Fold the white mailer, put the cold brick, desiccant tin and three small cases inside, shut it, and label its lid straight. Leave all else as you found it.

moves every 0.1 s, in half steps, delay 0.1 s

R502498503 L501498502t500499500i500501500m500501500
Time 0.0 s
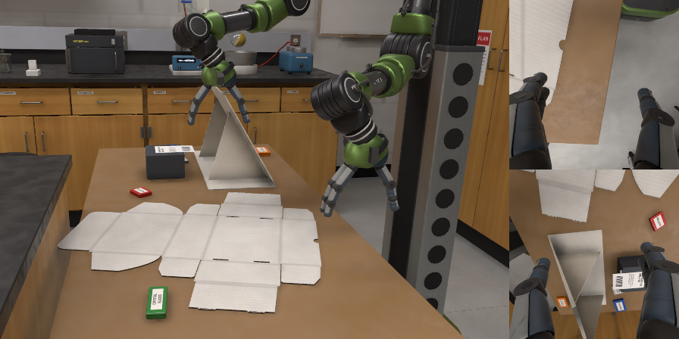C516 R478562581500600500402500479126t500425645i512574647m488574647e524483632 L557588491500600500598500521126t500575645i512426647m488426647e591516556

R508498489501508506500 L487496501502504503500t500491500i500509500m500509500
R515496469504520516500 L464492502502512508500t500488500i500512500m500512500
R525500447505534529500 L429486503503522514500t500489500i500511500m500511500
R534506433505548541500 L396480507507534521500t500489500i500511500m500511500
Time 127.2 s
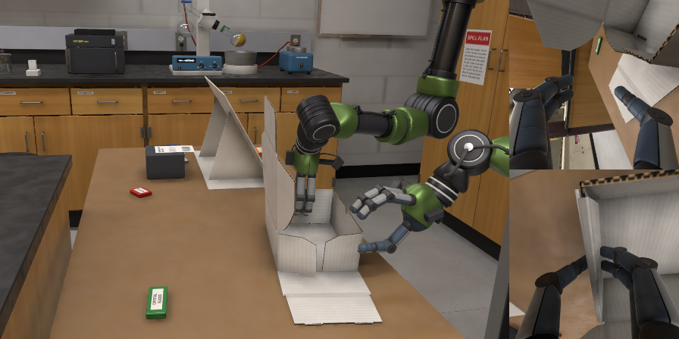C516 R529601524494600500508500400009t500490643i512516645m488515645e607550551 L551583453407524471521597512060t500539646i512462647m488463647e673539427

L524478546437560506500
L523478549438560507500
Ri500492498 L524480551436560508500
L523480554437560510500
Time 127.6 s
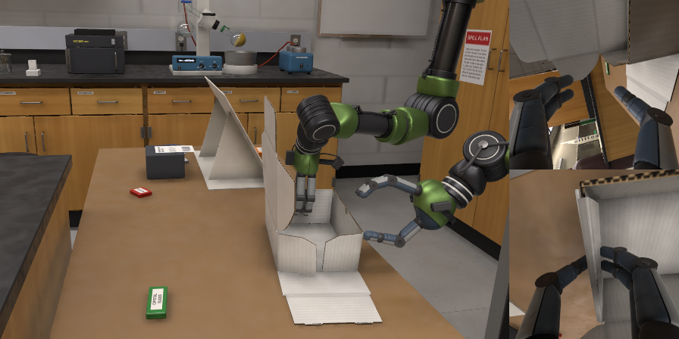C516 R529601524494600500508500400009t500490643i512516645m488515645e607550551 L554579461401516498516594471060t500539646i512462647m488463647e674536418

L520482557435558511500
L521484562436558513500
L519488567437558514500
L518492570438558516500
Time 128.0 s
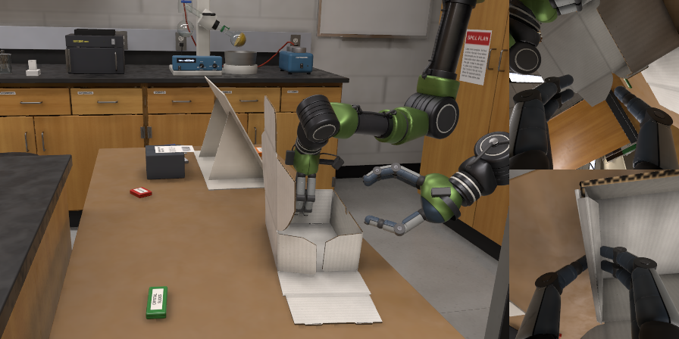C516 R529601524494600500508500400009t500490643i512516646m488515645e607550551 L558576471404514526494577437060t500539646i512462647m488463647e672534410

L518494577438558521500
L516498583439558522500
L516500590440560524500
L513504598441560526500
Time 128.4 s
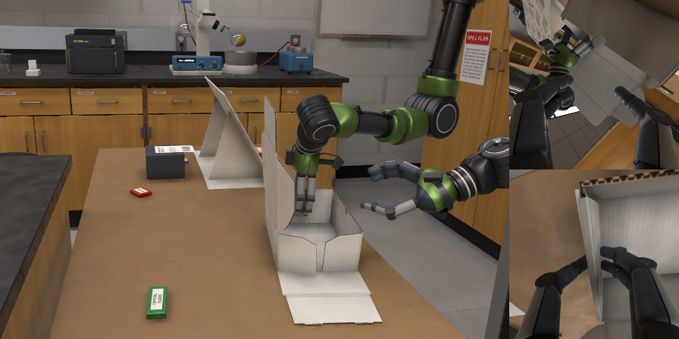C516 R529601524494600500508500400009t500490643i512515646m488515645e607550551 L561575484416518551463549421060t500539646i512462647m488463647e667534406

L513508605444560527500
L511512615446560530500
L509512607454554528500
L507510595464546525500
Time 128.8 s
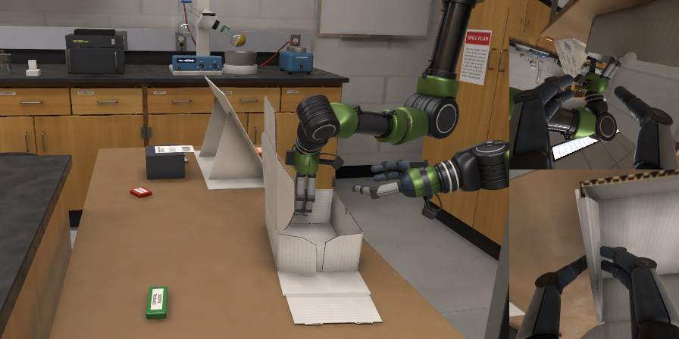C516 R529601524494600500508500400008t500490643i512515646m488515645e607550551 L563577502433526570432516429060t500539646i512462647m488463647e661537408

L498512574475532516500
L486514561
L474520556
L463522557
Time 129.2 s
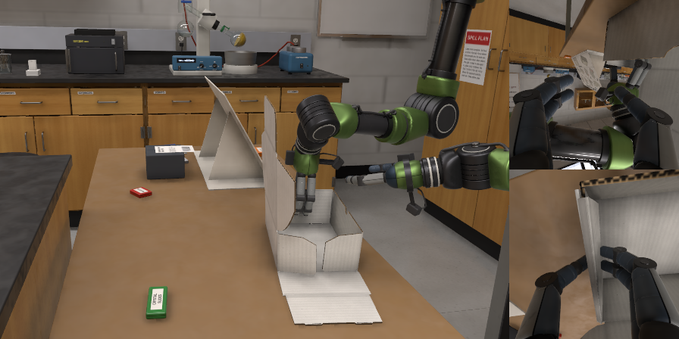C516 R529601524494600500508500400008t500490643i512515646m488515645e607550551 L562579515443530576420500440060t500539646i512462647m488463647e656541413

L458526560
L456526561
L463528553
L472528541
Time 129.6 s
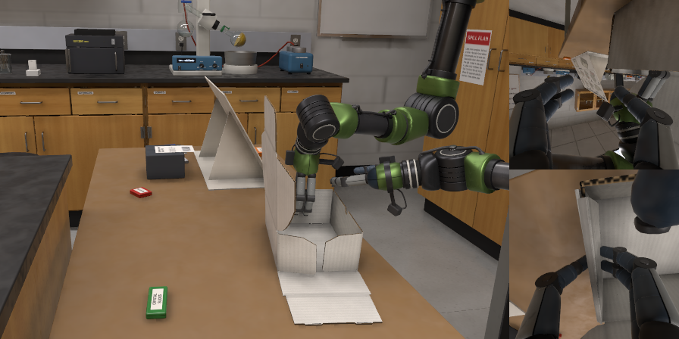C516 R529601524494600500508500400008t500490643i512515646m488515645e607550551 L555584524444530577419500441060t500539646i512462647m488463647e650546423

L484528525
L493526513
L500524504
L503522501
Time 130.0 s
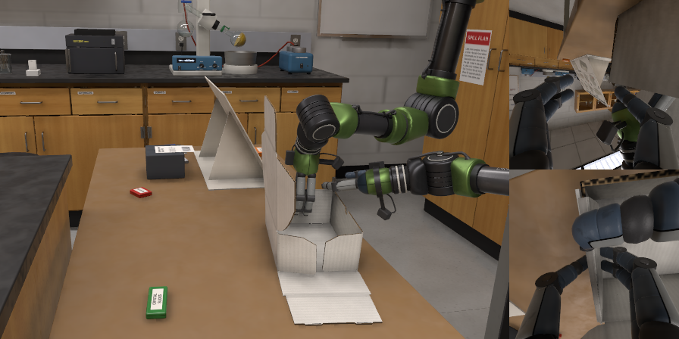C516 R529601524494600500508500400008t500490643i512515646m488515645e607550551 L552588528443530577420500441060t500539646i512462647m488463647e646548428

L502520499
hold
Rt500510497i500493497m500487495
hold
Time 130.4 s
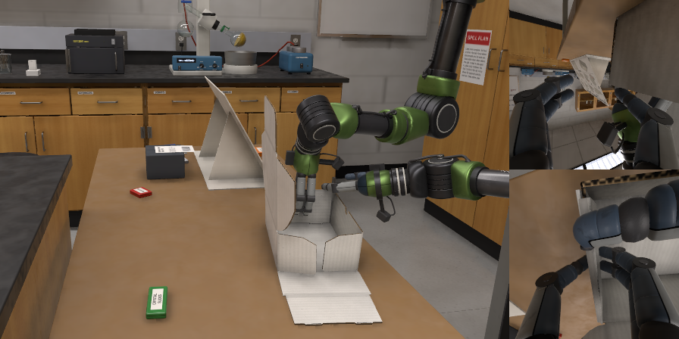C516 R529602524494600500508500400006t500490643i512514645m488513645e607550551 L552589529443529577420498440060t500539645i512462647m488463647e646548429

hold
hold
hold
L502524499
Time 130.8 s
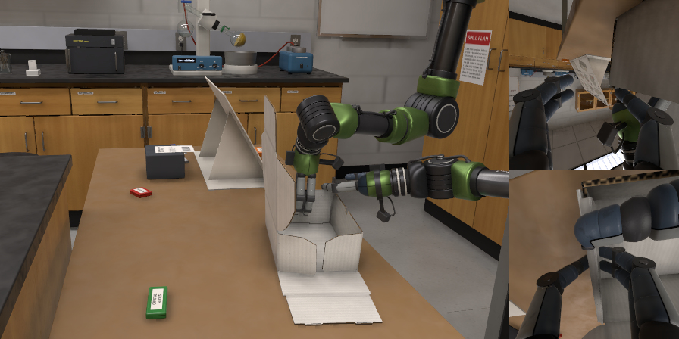C516 R529602524494600500508500400005t500491643i512514645m488513645e607550551 L552589529442529576420498440060t500539645i512462647m488463647e646548429

L503530496
L502536495
Rt500510496m500488495 L502542495
hold
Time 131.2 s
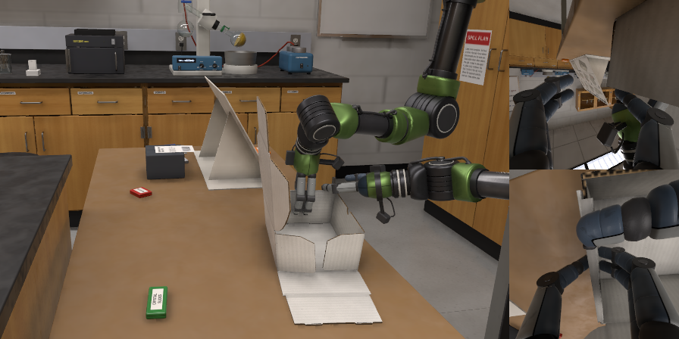C516 R529602524494600500508501400005t500491643i512513645m488512645e607550551 L552589528442528576420496440060t500539645i512462647m488463647e645548429

hold
L502538495
Lt500500501
hold
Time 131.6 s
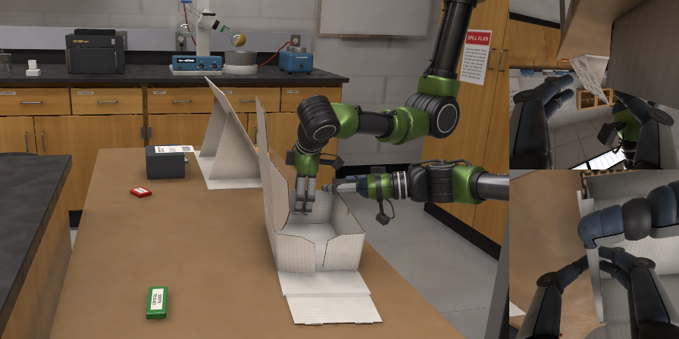C516 R530602524494600500508501400005t500491643i512513645m488512645e607550551 L552590528441527576420495440060t500539645i512462647m488463647e645548429

hold
R501504497 L502540495
R501506497
R501508497 L502542495
R501510497 L502544495
hold
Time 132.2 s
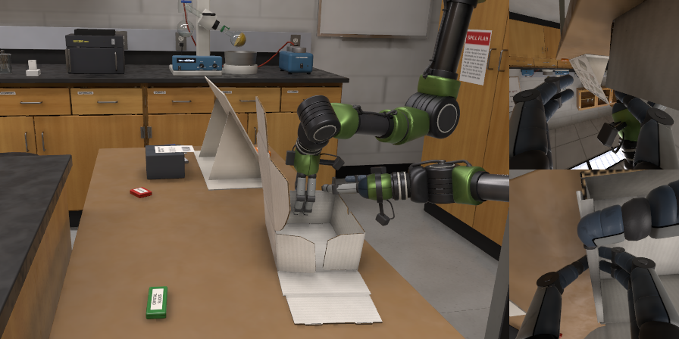C516 R530602524494600500508501400004t500491643i512513645m488512645e607550551 L552590528441527576420494440060t500539645i512462647m488463647e645548429

hold
Ri500496499m500488494
hold
Lt500500502
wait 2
Rt500509496i500497499m500489495
R500510500t500508497i500498499m500490495 L501544493
L501544490
Rt500507498i500499500m500491496 L500544488t500501500
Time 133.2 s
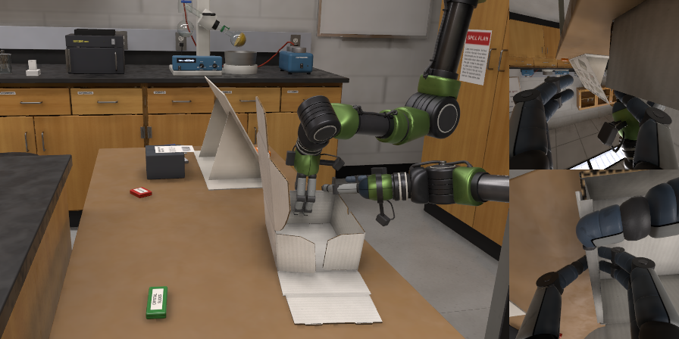C516 R530602524494600500508501400005t500491643i512513645m488512645e607550551 L552590528441526576420494440060t500539646i512462647m488463647e645548429

hold
Rt500507497
hold
hold
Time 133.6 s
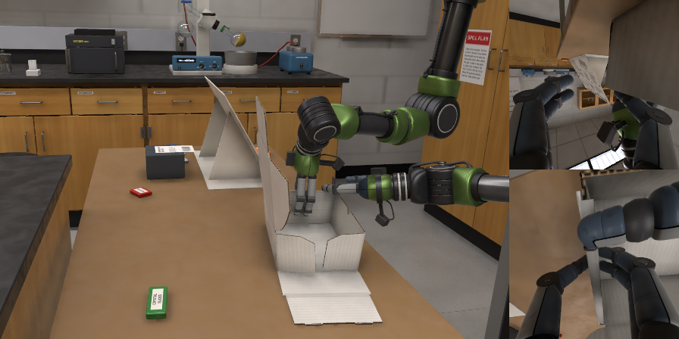C516 R530602524494600500508500400005t500491643i512513645m488512645e607550551 L552590528442526577420494441059t500538646i512462647m488463647e646548429

Rt500513494i500494498m500487494 L502544487
Rt500516492i500491497m500484493
R499510498t500517492i500490497m500483493 Lt500502500
L504544486
R499512498
R499514498 L503544485
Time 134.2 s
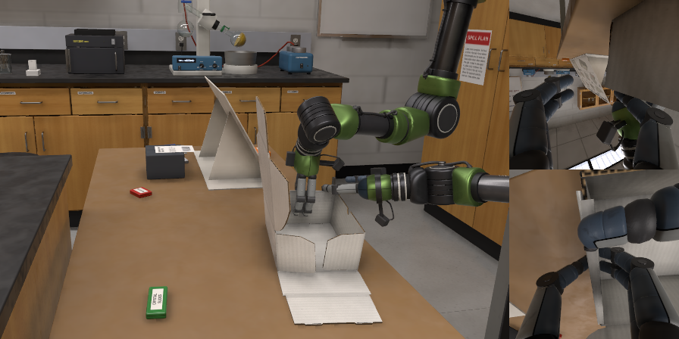C516 R530602524494600500508500400004t500491643i512512645m488512644e607550551 L552590528442526577419494441059t500539645i512462647m488463647e646548429

R499516498
R500518500 Lt500502501
hold
R500520500 Lt500503501
Rt500517491i500489495m500486495
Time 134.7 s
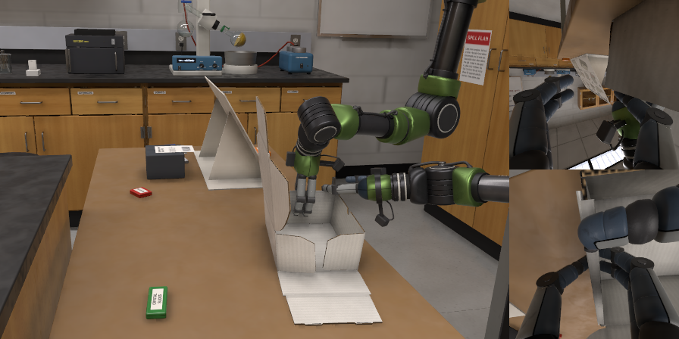C516 R530602524493600500508500400004t500491643i512512645m488512644e607550551 L552590528442526577419494442059t500539646i512462647m488463647e646548429

Lt500503500
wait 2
R499516498t500512495i500492497m500489497
R499514498t500509497i500495498m500492498
R499512498t500507498i500497499m500494499
R499508498t500505499i500498500m500495499
R499506498t500504499i500499500m500496499
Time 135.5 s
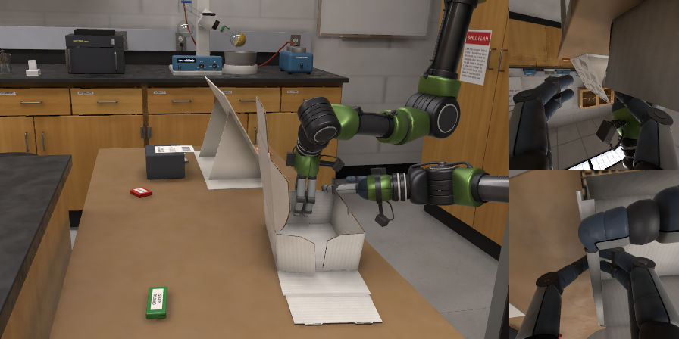C516 R530603524493600500508500400004t500491643i512513645m488512645e607550551 L552590528442526577419494442059t500539645i512462647m488463647e646548429

Rt500504499 Lt500504501
R499506498t500503499i500499500m500497499
Ri500501500
hold
Rm500498500
Rt500503500
Lt500505500
hold
R499504498
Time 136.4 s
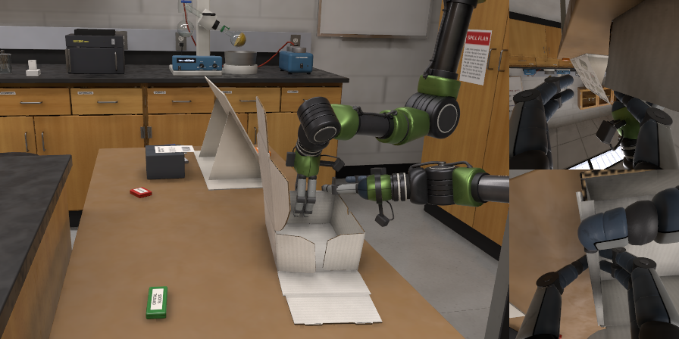C516 R530603524494600500508500400007t500490644i512514645m488513646e607550551 L552590528442526577419494442059t500539645i512462647m488463647e646548429

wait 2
Rt500505497i500498499m500495498 L502534487t500505501
Rt500508496i500496499m500494498 L503522489
Ri500495499m500493498 L502510492
Rt500508497i500496499 L503500494
L502494495t500505500
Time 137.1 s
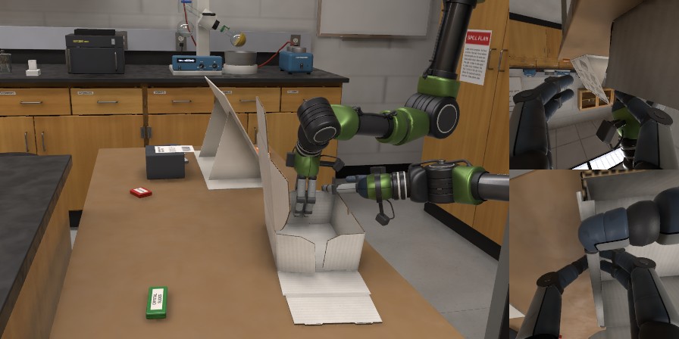C516 R530603524494600500508500400005t500491644i512513645m488513646e608551551 L552590528443528577419495442059t500539646i512462647m488463647e646548429

L501490497t500505500
hold
Lt500501500
L503502501t500497500
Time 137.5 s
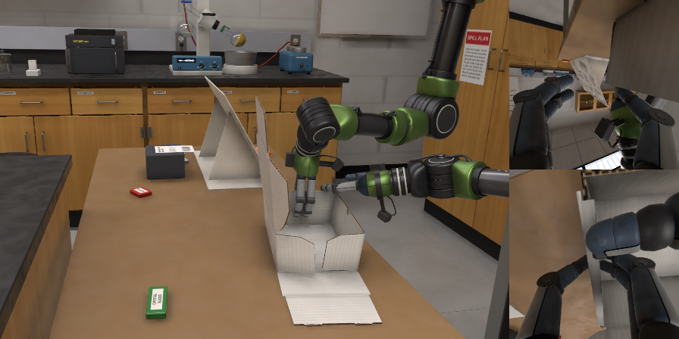C516 R530603524494600500508500400005t500491644i512513645m488513646e608551551 L552588527443530577419499441064t500543646i512462647m488463647e647548428

L503510501t500496500
L502516499
L502522499
L503528496t500498500
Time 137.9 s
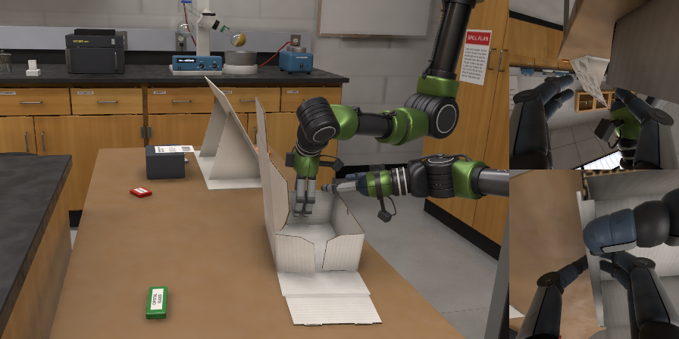C516 R530603524494600500508500400005t500491644i512513645m488513646e608550551 L552589527443530577420500441061t500541646i512462647m488463647e647548428

L503534496
L504540495t500498500
Rt500508496i500498499m500493497 L503546494t500498500
hold
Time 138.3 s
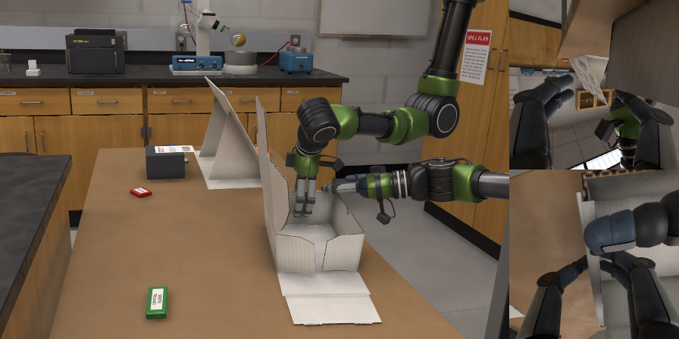C516 R530603524494600500508500400005t500491644i512513645m488513646e608550551 L552589527442528577420497440061t500540645i512462647m488463647e646548429

Lt500497500
hold
hold
hold
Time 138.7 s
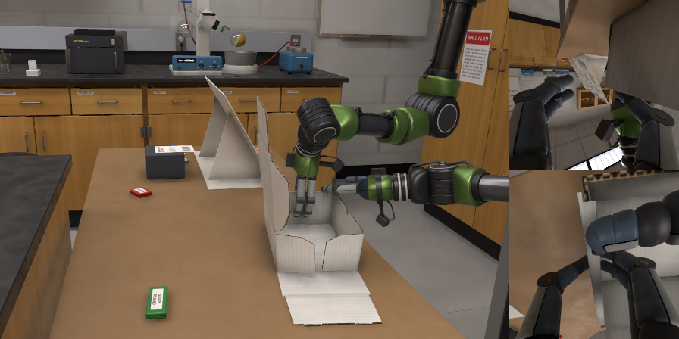C516 R530603524494600500508500400005t500491643i512514645m488513646e607550551 L552590527441526577420494440061t500540645i512462647m488463647e646548429

Lt500497501
R498502501 Lt500496501
hold
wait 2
Rt500506498i500497500 L503522496
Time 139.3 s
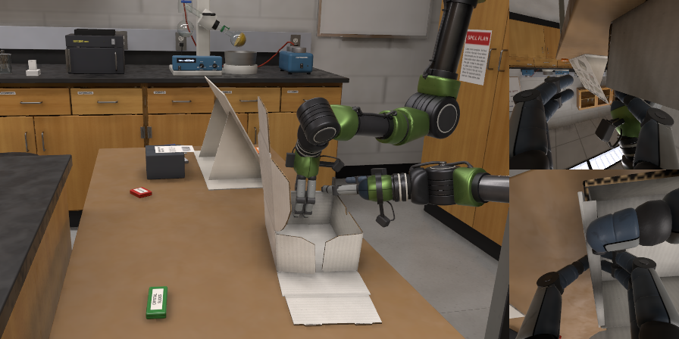C516 R530603524494600500508500400005t500492643i512514645m488513646e607550551 L552590527441526576420494440061t500540645i512462647m488463647e646548429

Rt500503499i500499500m500497499 L504502495
Rt500499500i500501500m500501500 L505480493t500495500
R497500499t500498500i500502500m500502500 L509460488
R487496493t500497500i500503500m500503500 L526446465
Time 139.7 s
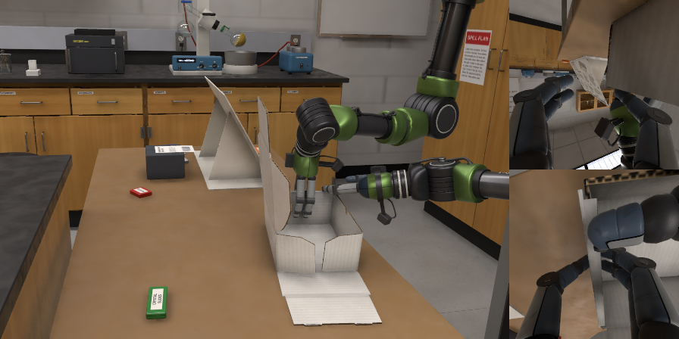C516 R529603524495600500508500400007t500491643i512515645m488515646e607551551 L553589526443530576419497441058t500538646i512462647m488463647e647548428

R478490489t500496500i500504500m500504500 L543444442t500501500
R482490487t500485501i500511500m500510500 L549454415501494493500t500503500
R490494490t500477502i500519501m500518501 L540462400499486487500
R497498490t500477502i500520501m500519501 L514476385501472472500
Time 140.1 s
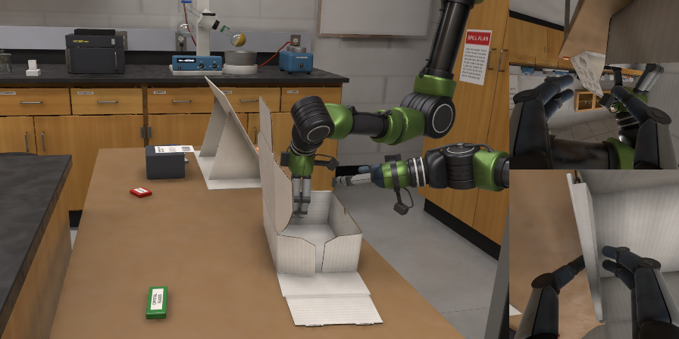C516 R526602522495600500508500400023t500481644i512522646m488521646e605550550 L559580516443532576420501439058t500537646i512462647m488463647e654544419

R501498493t500484501i500513501m500514500 L487490374498462460500
R502500492 L471500370498454451500t500501500
R503500494 L464508369498454446500
R502500492 L461512368499454448500
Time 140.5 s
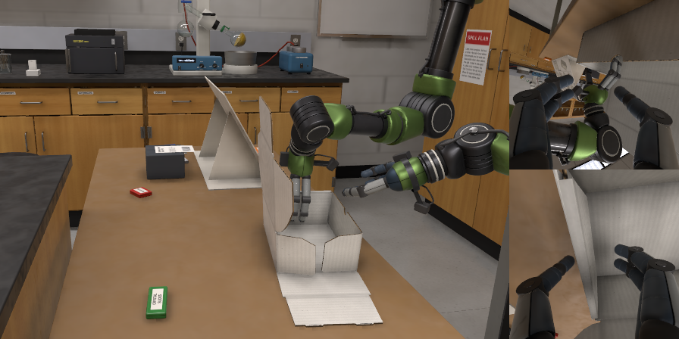C516 R526602521495600500508500400058t500462646i512537647m488537647e604550549 L556579495437546562437517424059t500539646i512462647m488463647e666539416

R502500492 L458514368497456449500
R502500492 L458516368498458451500
R502500495 L456518367497460449500
R502500495 L456522367499462445500
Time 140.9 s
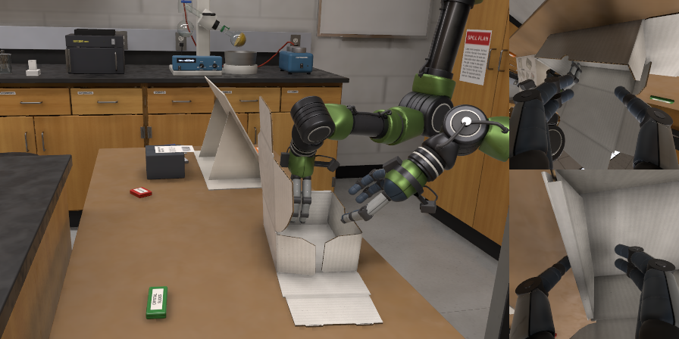C516 R526602519494600500508500400059t500461645i512538647m488538647e603550548 L549582473439564546465530411060t500539646i512462647m488463647e672541433

R501500493 L456528364502462442500
R501502490506500499500 L457534366506464437500
R501506490512500500500 L457540366514468435500
R503516489 L457544366523472434500
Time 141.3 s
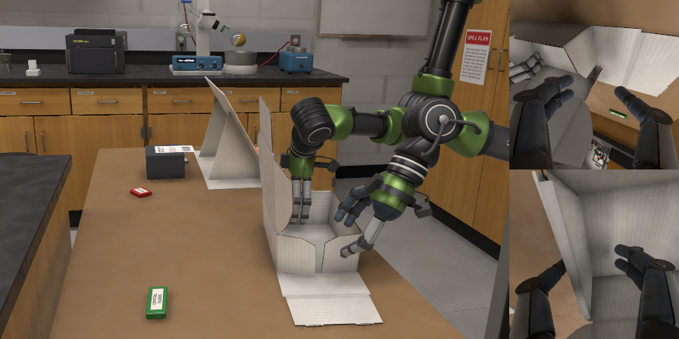C516 R526602518495600501508502400059t500461645i512538647m488538647e603549548 L542587451455581537495539408060t500539646i512462647m488463647e657548448

R504526491 L458546368531476437500
R503530494 L466538386531480448500
R503530496 L474530412529486461500
R502526499 L486516446518490479500
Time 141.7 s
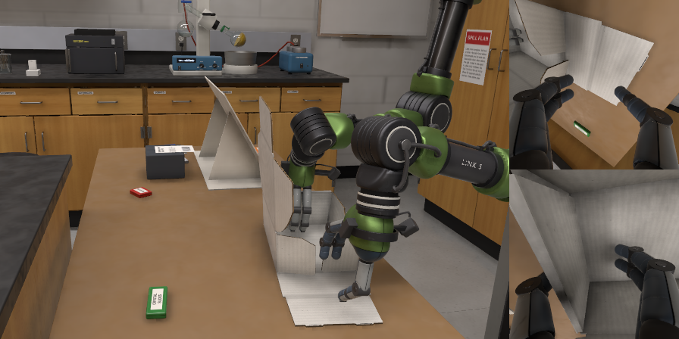C516 R526606516494600505508505400059t500461645i512538647m488538647e602549546 L536595430477585547522552417060t500539646i512462647m488463647e629551448

R503522501 L494508473
L500502491503498496500
R503518505i500502501
Ri500503502
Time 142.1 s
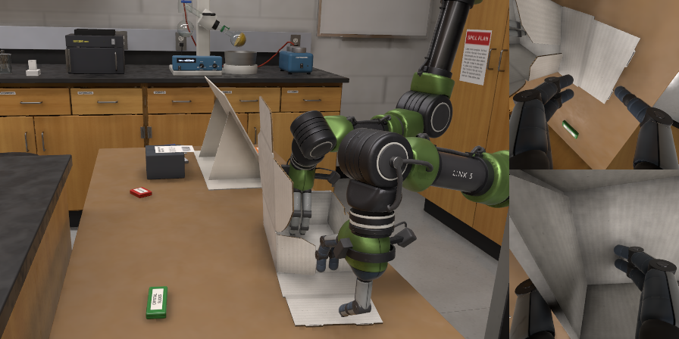C516 R526607516494600503508504400059t500461645i512536645m488538646e601549546 L535596425481583552527555421060t500539646i512462647m488463647e620550444

hold
Ri500504503
Rm500501501
Ri500505503 L501506502
L502518503500498500500
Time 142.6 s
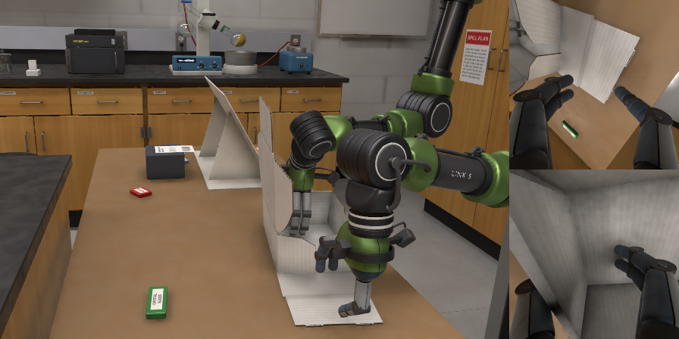C516 R526607516495600502508503400059t500461645i512536645m488538646e601549546 L535596425482583552528555421060t500539646i512462647m488463647e620550443

L502528503
Ri500506503m500501501 L502532503
L502530503500498500500
Ri500507504 L500526504
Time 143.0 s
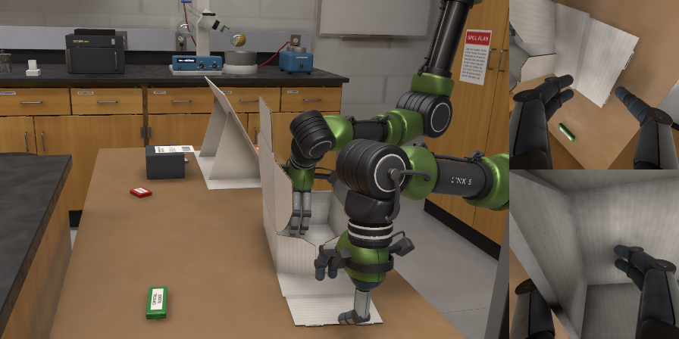C516 R526607516495600502508503400059t500461645i512536646m488538647e601549546 L535601426481583552528555422060t500539646i512462647m488463647e620551444

L500520504
hold
Ri500508503m500501500 L501506506
L499504514
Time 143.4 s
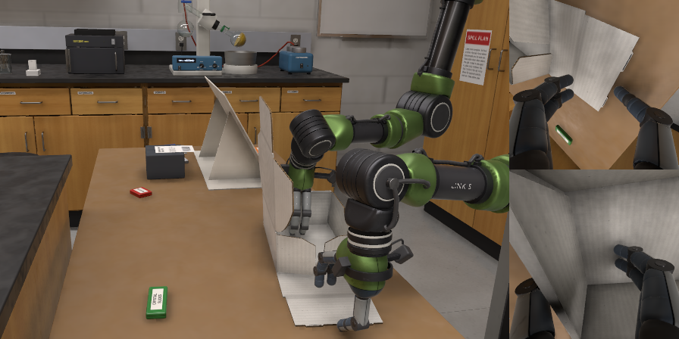C516 R526607516495600502508502400059t500461645i512536646m488538647e601549546 L535603426481584552529555422059t500538645i512462647m488463647e620551444

Ri500509503 L499504523
Rm500500499 L499504528t500502500
Ri500510503 L500502525t500503500
L500502516
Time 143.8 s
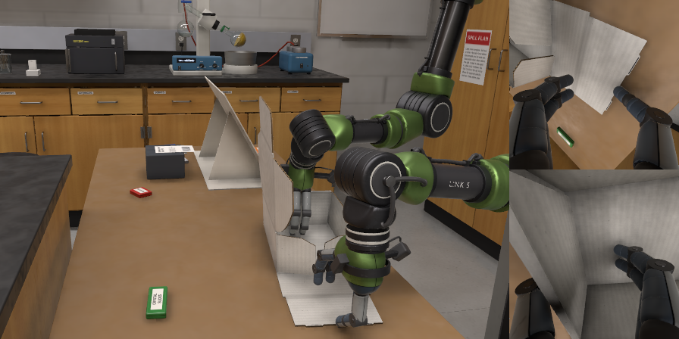C516 R526607516495600502508502400059t500461645i512536646m488538647e601549546 L535604429481584551529554421058t500538645i512462647m488463647e621551444

Ri500511502 L500498512
L500490509
Ri500512502 L500480509t500500501
L500472509t500498501
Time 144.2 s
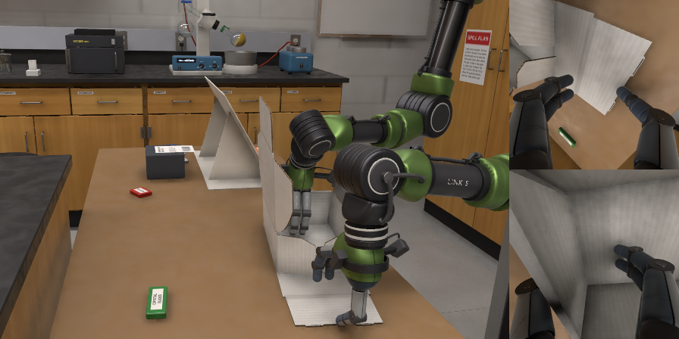C516 R526607516495600502508503400059t500461645i512536646m488538646e601549546 L535603430481584551529554421063t500543645i512462647m488463647e621551445

Ri500512503 L501466511t500496501
Ri500512503 L501462513t500494500
Ri500513503 L501460518t500493500
L499456523t500492500
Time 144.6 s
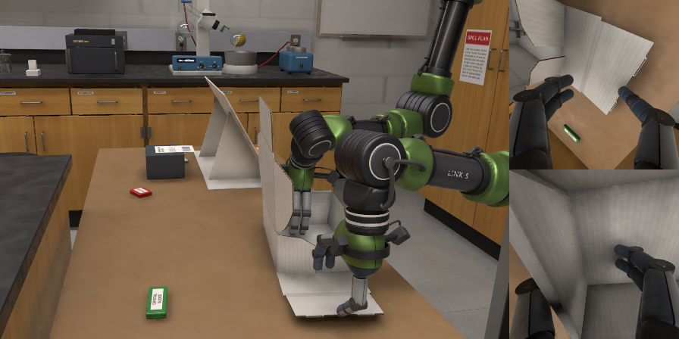C516 R526607516495600502508503400059t500461645i512536646m488538646e601549546 L535597431481584551529554421065t500545646i512462647m488463647e621551445

L499454531t500491500
Ri500514502 L498456538t500489499
Ri500515502 L498460542t500489499
L498466545t500488499
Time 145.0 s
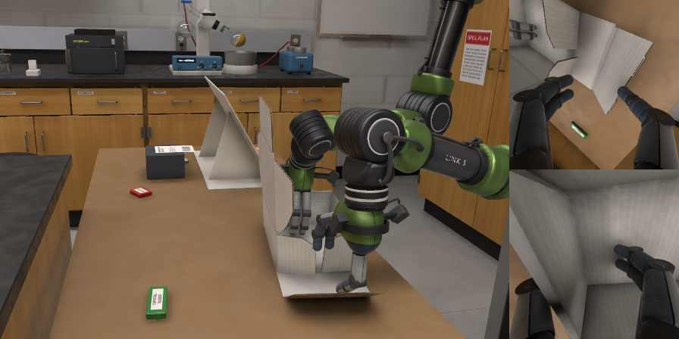C516 R526607516495600502508503400059t500461645i512536646m488538646e601549546 L535590434481584550529554421064t500543646i512462647m488463647e621551445

L497476540t500489499
Ri500515502
Ri500516502 L498500505
L501506477t500498500
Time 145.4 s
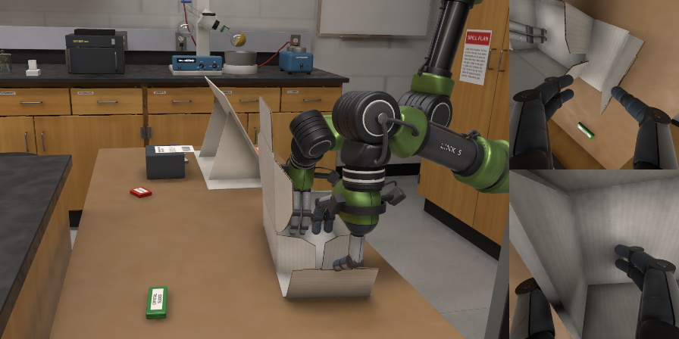C516 R526607516495600502508503400060t500461645i512537646m488538646e601549546 L535586439481584551529554421054t500533645i512462647m488463647e621551446

L504516450t500500501
L507524430t500505501
L507534427508500502500t500506501
Ri500515503 L509544438520500507500t500506500
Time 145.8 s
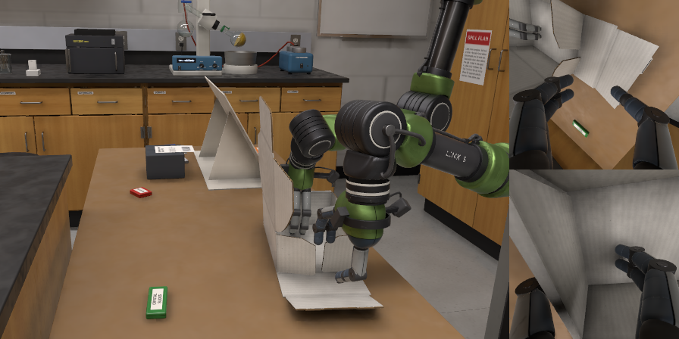C516 R526607516495600502508503400060t500461645i512538646m488538646e601549546 L535588431481583552529555422055t500534645i512462647m488463647e620551445

L508550452536500515500
L507554464547500519500
L505548476550498520500
Ri500516502 L503538489544498517500
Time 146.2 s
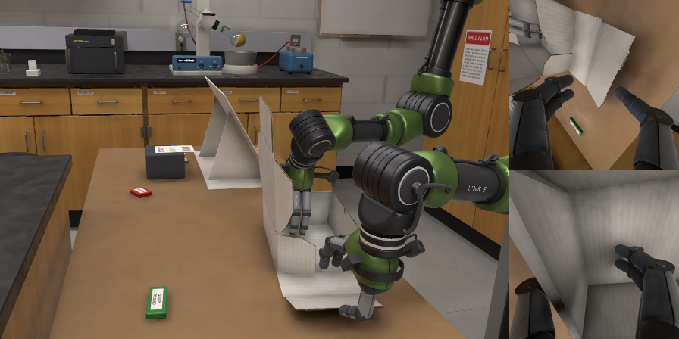C516 R526607516495600502508502400060t500461646i512537647m488538646e601549546 L536596424476569568524572435060t500539645i512462647m488463647e620550442

L503524498532498512500
hold
Ri500517502
L499500503501500502500
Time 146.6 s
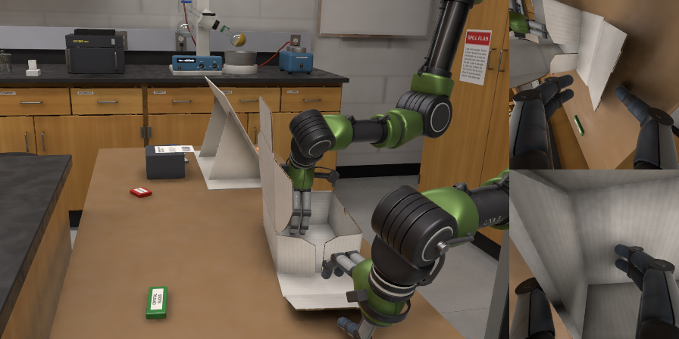C516 R526607516495600502508503400060t500461645i512537647m488538646e601549546 L537600423471554579519584449060t500539645i512462647m488463647e619550439

hold
hold
L499502519
Ri500518501 L498506538
L496506559
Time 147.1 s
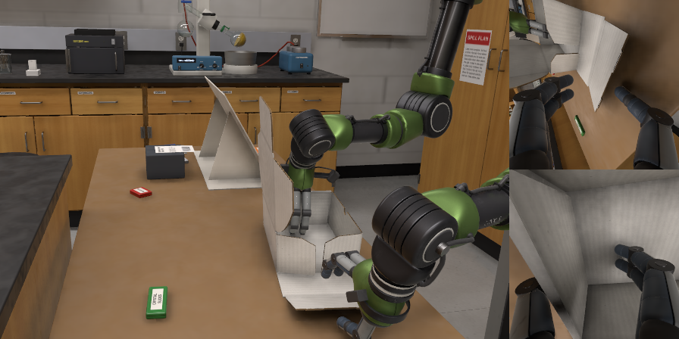C516 R526607516495600502508503400060t500461646i512537647m488538646e601549546 L536600424471554579518584449060t500539645i512462647m488463647e619550439

L495502569
L493494573
L493488570
L491468553500506500500
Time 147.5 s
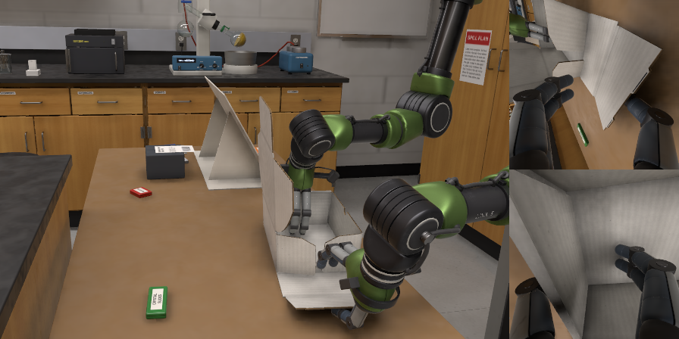C516 R526607516495600502508503400060t500461645i512538646m488538646e601549546 L536601434471555579519584449060t500539645i512462647m488463647e623551443

L487448539500512500500
Ri500518502 L480436530500520500500
L471432530497524499500
L461440529497528499500
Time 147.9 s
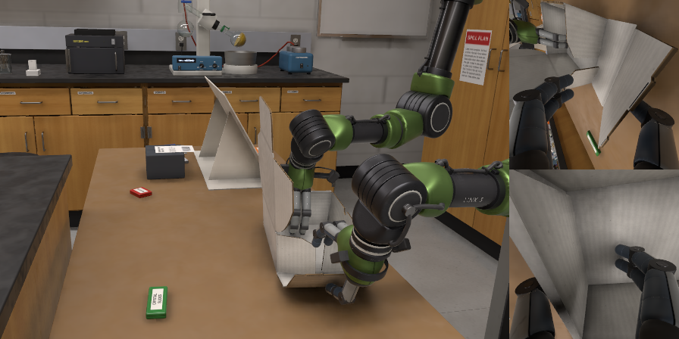C516 R526607516495600502508503400060t500461646i512538646m488538646e601549546 L534594442475555580516584447061t500541645i512462647m488463647e622551444

L448448526500528500500t500497501
L437460522504524500500t500495501
L433466519513520502500t500494500
L447464525525514504500t500493500
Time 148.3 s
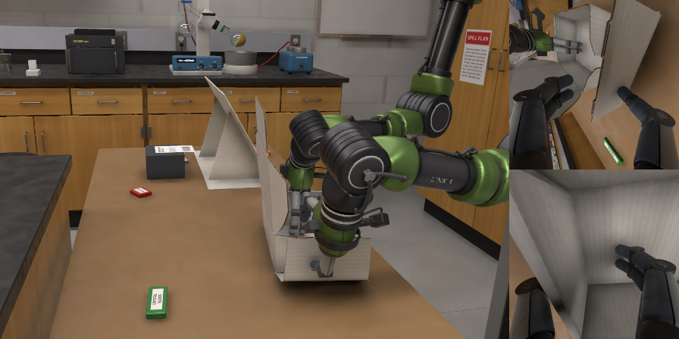C516 R526607516495600502508503400060t500461646i512538646m488538646e601549546 L527585446487556582508583445064t500543646i512462647m488463647e612549441

L467460532540508505500
L486460540552502507500t500495500
L493466545558500509500t500496499
L504478548552500515500t500498499
